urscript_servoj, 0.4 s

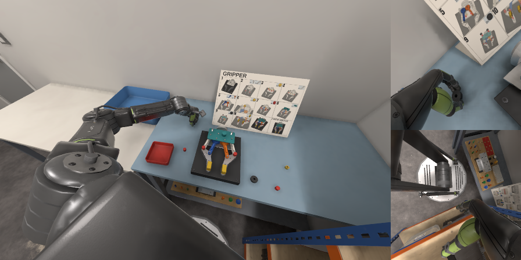R joints -63 8 -1 141 0 -80 -43, 1 -251 756, -43 -49 -76, 48 59 -65, 96, tips 15 -12 123, 21 106 124, 4 106 125, -13 107 122, -28 104 102. L joints 45 59 -57 96 41 -57 50, 536 349 867, 0 -1 -100, -99 -16 0, 23, tips 16 -26 124, 24 -62 125, 6 -66 125, -10 -43 56, -22 -42 51. Torso joints 458. Base. Head 33 49. Camera 85 44 1424, 55 36 -76, 55 -84 0
servoj([-1.1063, 0.1332, -0.0245, 2.4525, 0.0085, -1.4027, -0.7468]) # right
rq_move(0) # right
set_thumb([0.015, -0.012, 0.123]) # right
set_index([0.021, 0.106, 0.124]) # right
set_middle([0.004, 0.106, 0.125]) # right
set_ring([-0.013, 0.107, 0.122]) # right
set_little([-0.028, 0.104, 0.102]) # right
servoj([0.7806, 1.0330, -1.0011, 1.6719, 0.7106, -1.0023, 0.8663]) # left
rq_move(193) # left
set_thumb([0.016, -0.026, 0.124]) # left
set_index([0.024, -0.062, 0.125]) # left
set_middle([0.006, -0.066, 0.125]) # left
set_ring([-0.010, -0.043, 0.056]) # left
set_little([-0.022, -0.042, 0.051]) # left
set_torso([0.458])
set_base([0.000, 0.000, 0.0000])
set_head([0.5781, 0.8567])

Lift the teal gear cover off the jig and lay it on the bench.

servoj([0.7802, 1.0325, -1.0016, 1.6707, 0.7104, -1.0009, 0.8661]) # left
rq_move(148) # left
set_thumb([0.015, -0.020, 0.124]) # left
set_index([0.024, -0.074, 0.125]) # left
set_middle([0.006, -0.075, 0.125]) # left
set_ring([-0.010, -0.040, 0.063]) # left
set_little([-0.022, -0.041, 0.056]) # left
set_base([0.000, 0.000, -0.0001])
set_head([0.5770, 0.8565])
